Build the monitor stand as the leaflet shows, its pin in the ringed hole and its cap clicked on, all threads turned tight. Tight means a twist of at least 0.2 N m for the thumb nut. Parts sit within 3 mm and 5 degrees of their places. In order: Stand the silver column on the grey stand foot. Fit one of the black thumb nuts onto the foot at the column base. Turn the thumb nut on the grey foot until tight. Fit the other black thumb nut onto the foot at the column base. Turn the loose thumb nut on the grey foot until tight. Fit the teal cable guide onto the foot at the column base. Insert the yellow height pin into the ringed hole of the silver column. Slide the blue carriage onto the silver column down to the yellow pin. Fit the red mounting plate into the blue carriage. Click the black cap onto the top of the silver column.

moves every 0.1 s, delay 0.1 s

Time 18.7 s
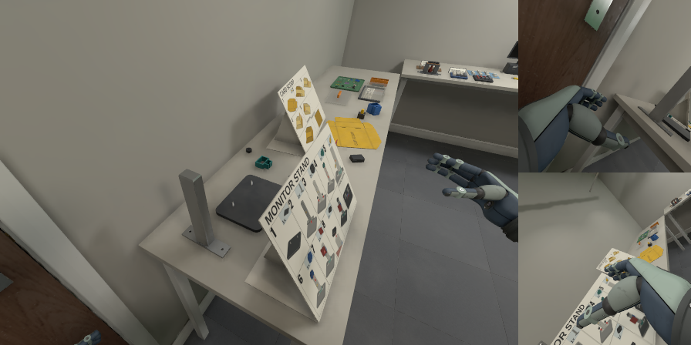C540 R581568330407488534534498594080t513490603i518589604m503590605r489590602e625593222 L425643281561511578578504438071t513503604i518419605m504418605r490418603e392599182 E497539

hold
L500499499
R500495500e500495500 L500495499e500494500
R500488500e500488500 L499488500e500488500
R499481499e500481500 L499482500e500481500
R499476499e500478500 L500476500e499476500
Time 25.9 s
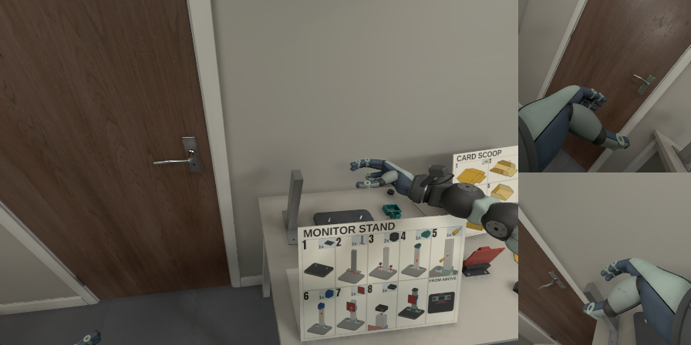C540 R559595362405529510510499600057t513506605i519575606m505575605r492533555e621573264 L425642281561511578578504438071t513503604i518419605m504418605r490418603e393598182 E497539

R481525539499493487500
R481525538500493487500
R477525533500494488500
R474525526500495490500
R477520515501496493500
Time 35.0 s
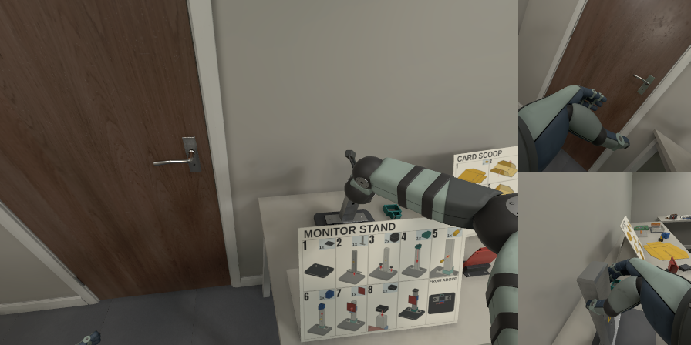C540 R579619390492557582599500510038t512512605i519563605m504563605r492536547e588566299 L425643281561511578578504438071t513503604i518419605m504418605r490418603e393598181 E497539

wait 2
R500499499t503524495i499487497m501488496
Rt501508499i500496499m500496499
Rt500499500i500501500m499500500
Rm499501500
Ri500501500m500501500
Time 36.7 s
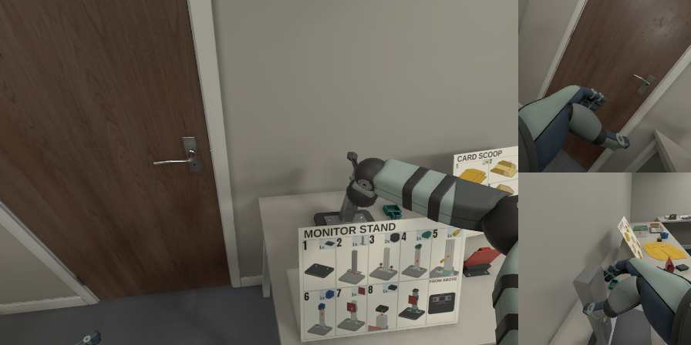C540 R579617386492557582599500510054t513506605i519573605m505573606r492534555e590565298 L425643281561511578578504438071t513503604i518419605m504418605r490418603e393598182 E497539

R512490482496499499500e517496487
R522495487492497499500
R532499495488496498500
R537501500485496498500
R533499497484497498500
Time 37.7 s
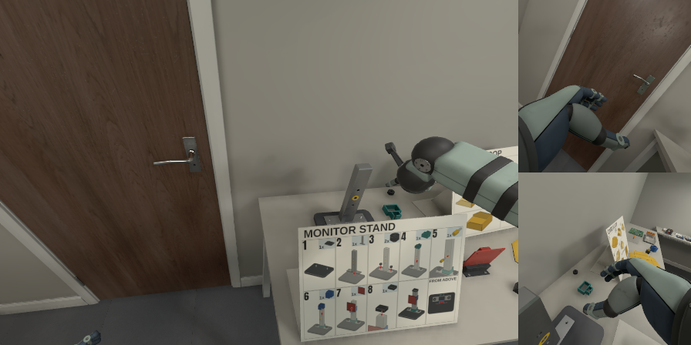C540 R601612375491581557598499518054t513506605i519573605m505573606r492534555e603559286 L425643281561511578578504438071t513503604i518419605m504418605r490418603e393599182 E497539

R500499500500500500500
hold
hold
B499496503
B498489507
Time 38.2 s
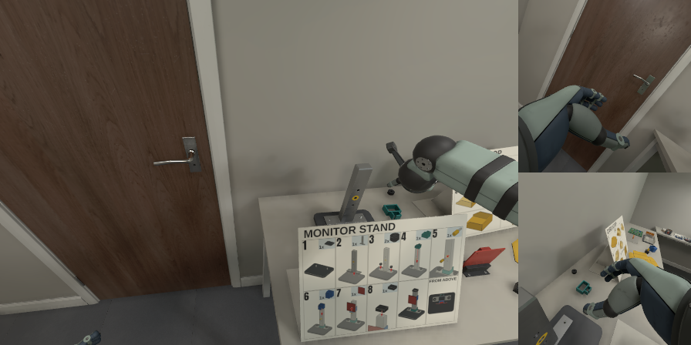C540 R601612375491582557598499518054t513506605i519573605m505573606r492534555e603559286 L425643281561511578578504438071t513503604i518419605m504418605r490418603e393599182 E497539

R501500498 B497480513
B495472518
B494464524
B493457528
B492451532
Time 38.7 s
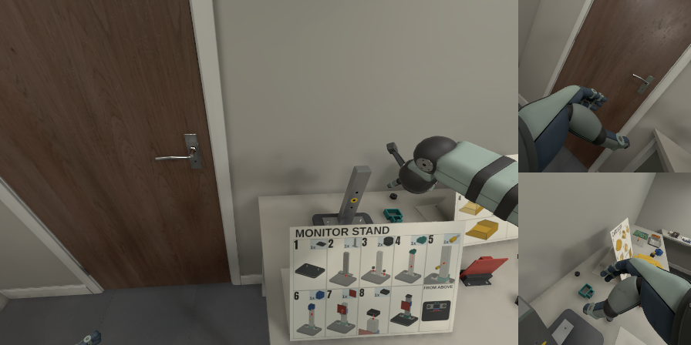C540 R601612375491582557598499517054t513506605i519573605m505573606r492534555e602559285 L425643281561511578578504438071t513503604i518419605m504418605r490418603e391598183 E497539

B491446536
B490441540
B490437542
B490434544
B490431545
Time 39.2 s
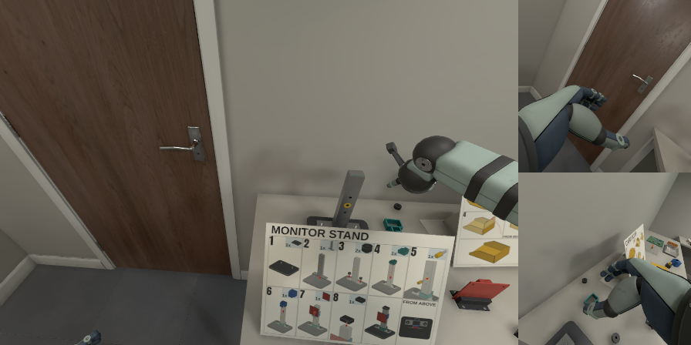C540 R601612375491582557598499517054t513506605i519573605m505573606r492534555e601559285 L425643281561511578578504438071t513503604i518419605m504418605r490418603e389599184 E497539

B489430546
B489430546
B490431546
R500499499 B490433544
B490437542
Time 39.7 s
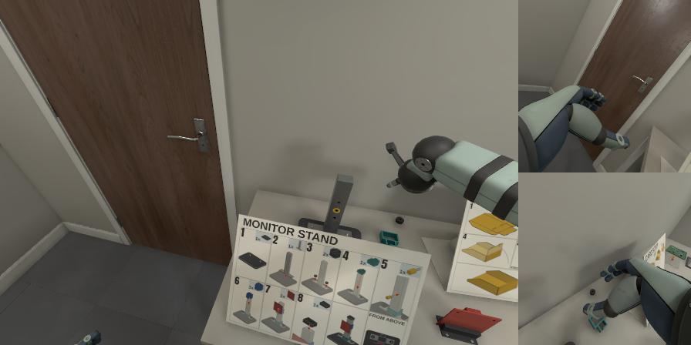C540 R601612375491582557598499517054t513506605i519573605m505573606r492534555e600559286 L424643281561511578578504438071t513503604i518419605m504418605r490418603e388599185 E497539

B491441539
B492445537
B492450533
B492457529
B494464523
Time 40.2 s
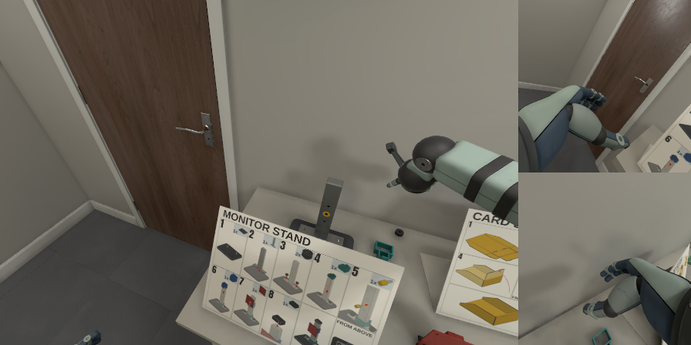C540 R601613375491582557598499517054t513506605i519573605m505573606r492534555e600559286 L424643281561511578578504438071t513503604i518419605m504418605r490418603e389599183 E497539

B495471519
B496479514
B497488509
hold
hold
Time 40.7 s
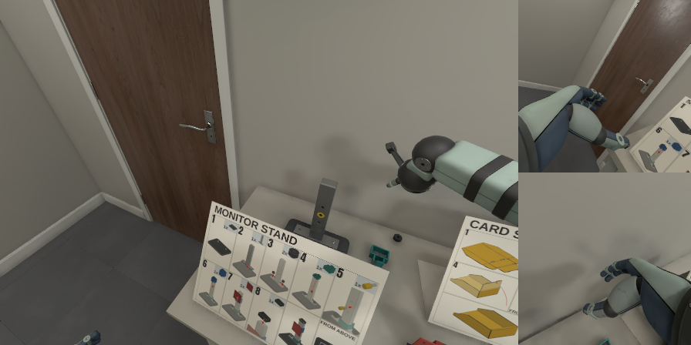C540 R600613375491582557598499518054t513506605i519573605m505573606r492534555e601559286 L424642281561511578579504438071t513503604i518419605m504418605r490418603e391599182 E497539

hold
hold
hold
hold
hold
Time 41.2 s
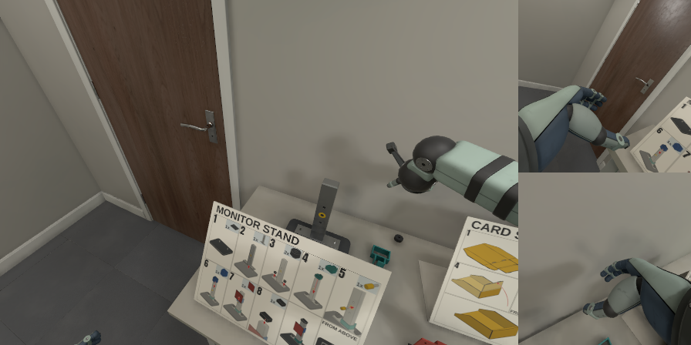C540 R601612375491582557598499517054t513506605i519573605m505573606r492534555e603559286 L425643281561511578578504438071t513503604i518419605m504418605r490418603e393599182 E497539

hold
hold
E489501
E464505
E434509
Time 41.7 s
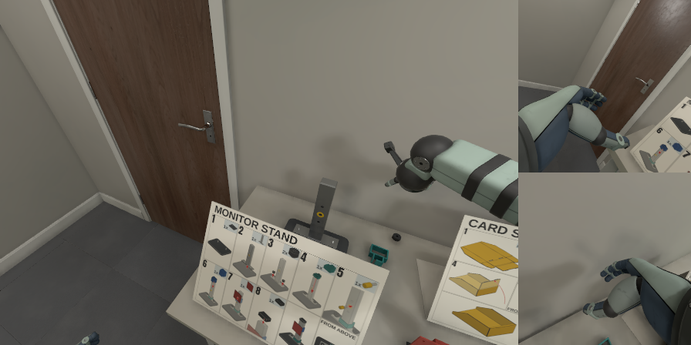C540 R598612377490582557598499520054t513506605i519573605m505573606r492534555e602559288 L423643279559511580580504440071t513503604i518419605m504418605r490418603e394598180 E496539

E413511
E413511
E436508
hold
hold
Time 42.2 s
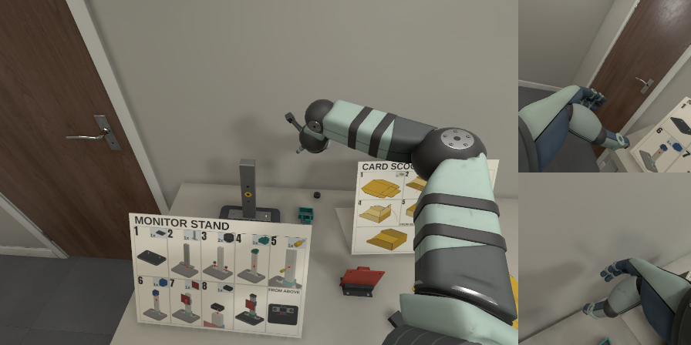C543 R533611403469582549583499555054t513506605i519573605m505573606r492534555e571558322 L409641247525511596597504475071t513503604i518419605m504418605r490418603e420597143 E474542

hold
hold
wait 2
R505509499499500499500m500499500
R510521500497499498500t500503500i501496500m500496500
R516533501495499497500t500504500m500495500
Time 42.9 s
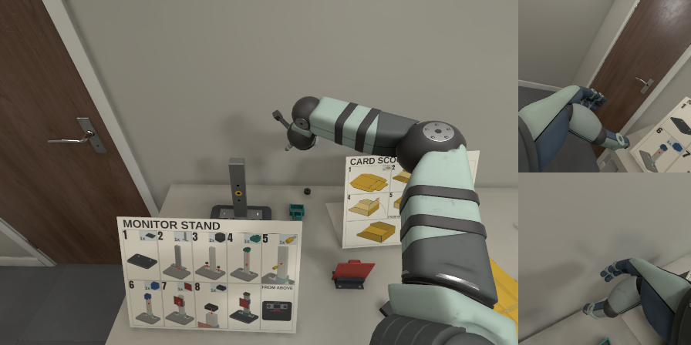C543 R529613404468582547581499558054t513506605i519573605m505573606r492534555e568558325 L409641244522511597597504478071t513503604i518419605m504418605r490418603e423597141 E472542

R519541502493498496500t500504500i500496500
R522545502491498494500i500499500m500498499
R523545502491498494500t500510499i499495499m500495498r500500498
R524543501491498494500t500501500i500499500m501500500r499500500
R526542500491498493500m500501500
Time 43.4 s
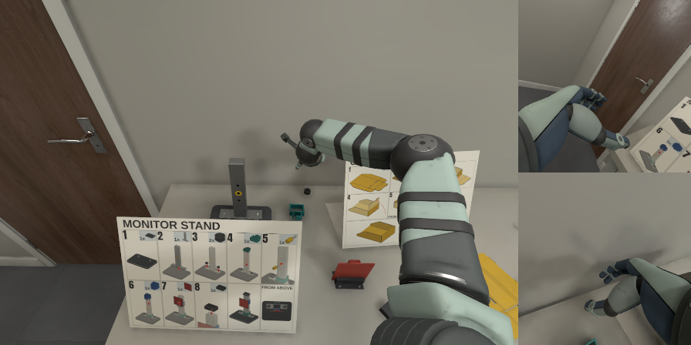C543 R539635405474590534580499561044t513511605i520568605m505567605r492534555e568566326 L409641244522511597597504478071t513503604i518419605m504418605r490418603e422597141 E472542

R523541500492497494500r500500501
R519540501493498495500m500501500
R511532502495499497500
R503522502498499498500
R500511500
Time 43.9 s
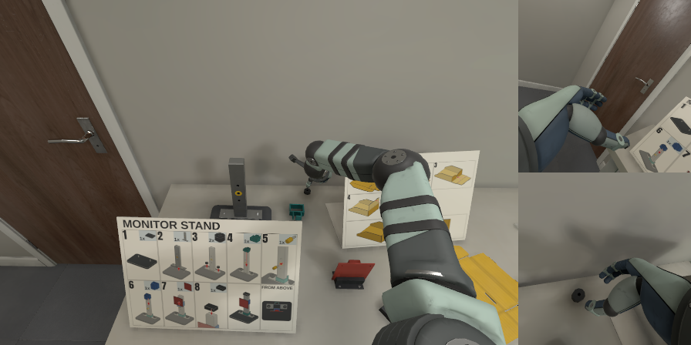C543 R550656406483596520577500563044t513511605i520568605m505568605r492534555e564575329 L409641244522511597597504478071t513503604i518419605m504418605r490418603e422597141 E472542

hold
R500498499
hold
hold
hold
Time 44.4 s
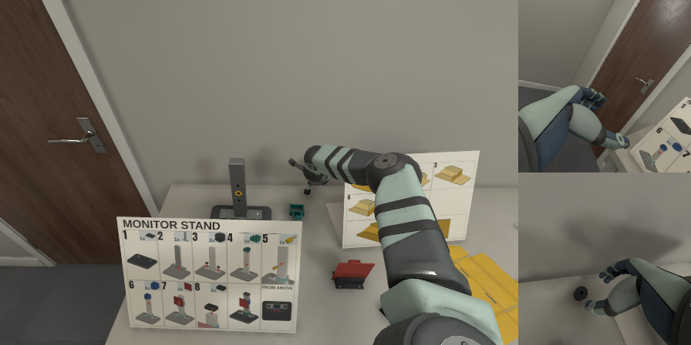C543 R550659406483597520577500564044t513511605i520568605m505568605r492534555e563577329 L409641244522511597597504478071t513503604i518419605m504418605r490418603e422597141 E472542

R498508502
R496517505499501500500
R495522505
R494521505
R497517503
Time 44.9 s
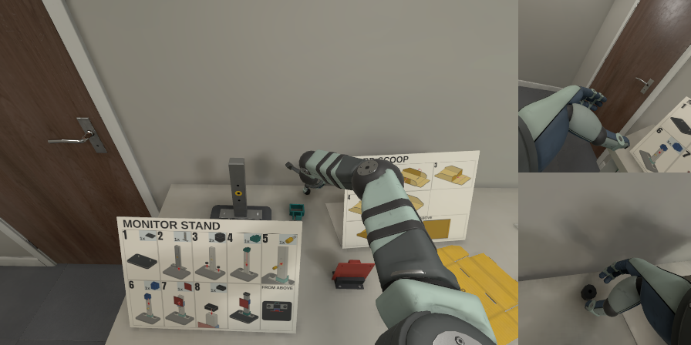C543 R548667408484597519578501563044t513511605i520568605m505568605r492534555e557582330 L409641244522511597597504478071t513503604i518419605m504418605r490418603e423597141 E472542

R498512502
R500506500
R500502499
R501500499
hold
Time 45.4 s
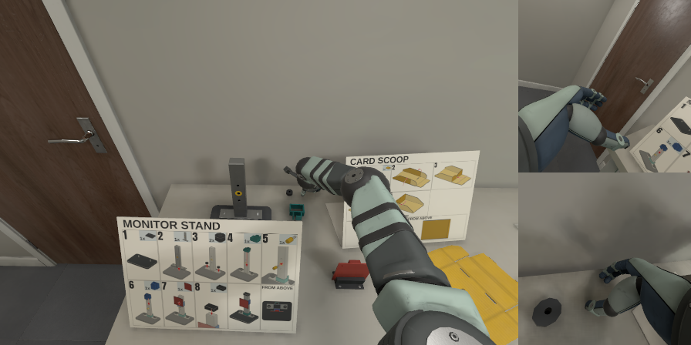C543 R547671409484597519578501563044t513511605i520568605m505568605r492534555e553587330 L409641244522511597597504478071t513503604i518419605m504418605r490418603e423597141 E472542

R499498499500499500500
R493493498500496500500
R487488496501492500500
R482483495501488500500e514485499
R479480494500485500500e516483499
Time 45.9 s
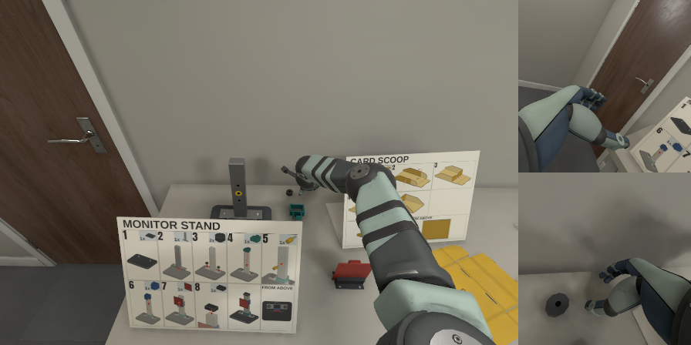C543 R543668408482597518572500569044t513511605i520568605m505568605r492534555e555584330 L409641244522511597597504478071t513503604i518419605m504418605r490418603e423597140 E472542

R478474493500484500500e515479497
R479471493500485500500e515480496
R483483496500488500500e508490498
R489500498500492500500e500500500
R494504500
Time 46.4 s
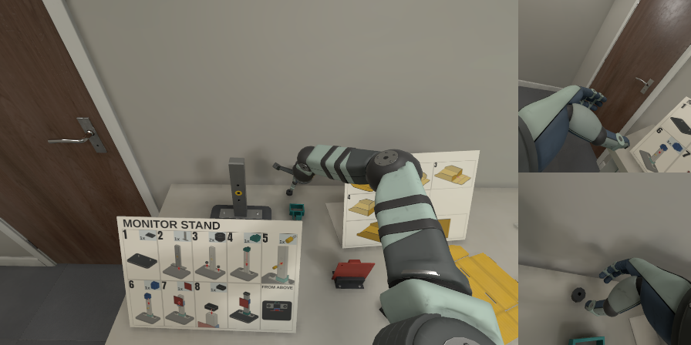C543 R532658406479597514552499585044t513511605i520568605m505568605r492534555e562576329 L409641244522511597597504478071t513503604i518419605m504418605r490418603e422597141 E472542

hold
hold
R501499498
hold
R500501500
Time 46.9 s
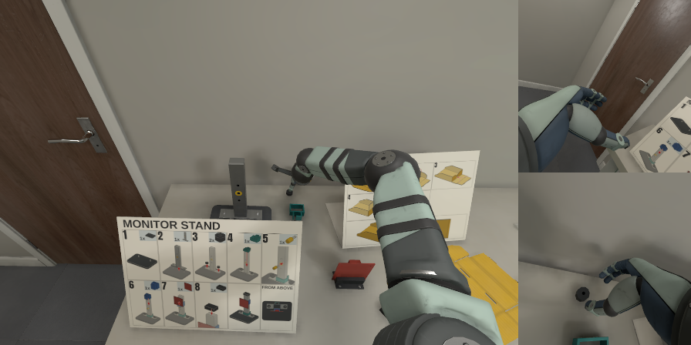C543 R531659406478597513551500586044t513511605i520568605m505568605r492534555e561576329 L409641244522511597597504478071t513503604i518419605m504418605r490418603e422597141 E472542

R499509501
R497517502500500501500
R496521502
R496521502
R497517501
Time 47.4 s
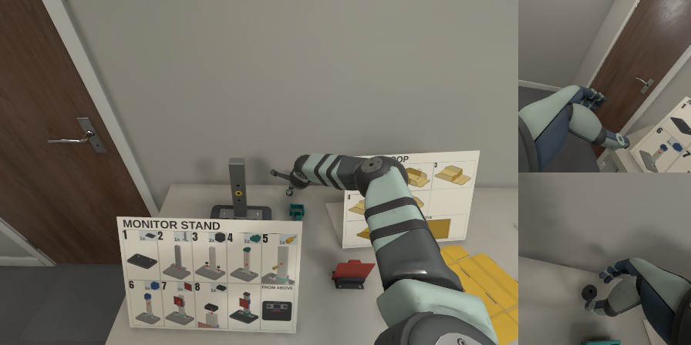C543 R530666407477597513551500586044t513511605i520568605m505568605r492534555e558580330 L409641244522511597597504478071t513503604i518419605m504418605r490418603e422597141 E472542

R498512501
R498506500
hold
hold
R501499499
Rt500502500i500498500m500499500
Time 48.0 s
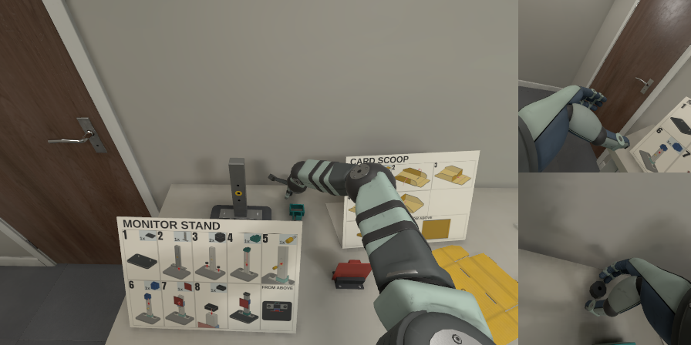C543 R529671408477596513551500586044t513511605i520568605m505568605r492534555e555584330 L409641244522511597597504478071t513503604i518419605m504418605r490418603e423597141 E472542

Rt500505500i500495500m500495500
Ri500495500
Rt500505500i500495500m500495500
Rt500505500i500494500m500495500
Ri500494500m500495500
Rt500505500i500494500m500495500
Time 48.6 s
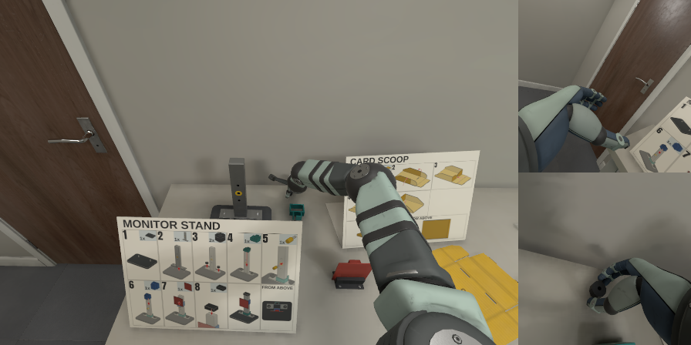C543 R529671408477596513551500586032t513516605i520561606m505562605r492534555e555584330 L409641244522511597597504478071t513503604i518419605m504418605r490418603e423597141 E472542

Rt500505500i500494500m500495500
Rt500505500i500494500m500495500
Rt500500499i500499499m500495500
Ri500500499m500495500
Rt500507498i499496499m500499499
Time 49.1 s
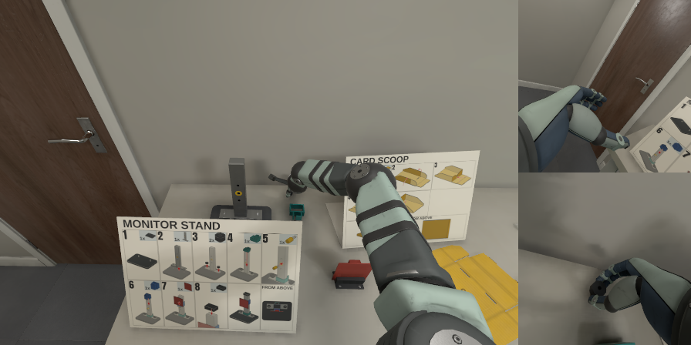C543 R529671408477596513551500586022t513520605i520555606m505555605r492534555e555584330 L409641244522511597597504478071t513503604i518419605m504418605r490418603e423597141 E472542

Rt501514497i499493498m500498498r500500498
Rt501512498i499494499m500499499
R500498499t501511498i499494499m500497499r500500497
R500491499t501511498i499493499m500496499
R500483499500498500500i499492498r500500498
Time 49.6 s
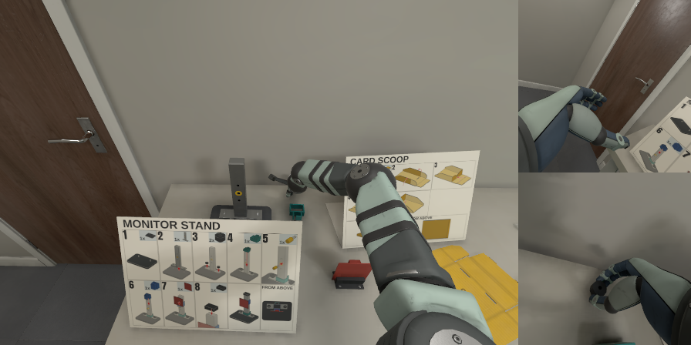C543 R529671408477596513551500586021t512522604i520555606m505555605r492534553e555584330 L409641244522511597597504478071t513503604i518419605m504418605r490418603e423597141 E472542

R497479497500494500500r500500498
R493481493500489500500t501512497r500500498
R487489488501485500500t502512497m500495498r500500498
R482497484501483500500t502513497r500500498
R481502482501482500500r500501498
